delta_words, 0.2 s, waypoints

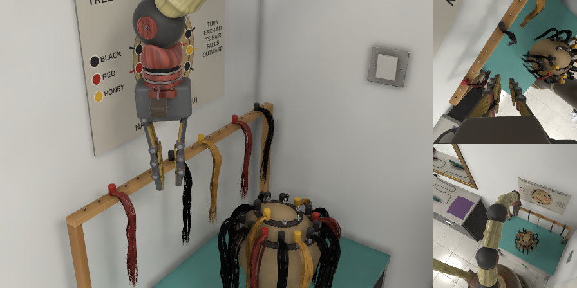R -87 454 777, 1 100 0, 100 -1 5, 20. Base. Camera 1543, 0 45 89, 100 0 0

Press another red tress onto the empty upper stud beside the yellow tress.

R left 83 up 12 near 7 ccw 28 B500499500
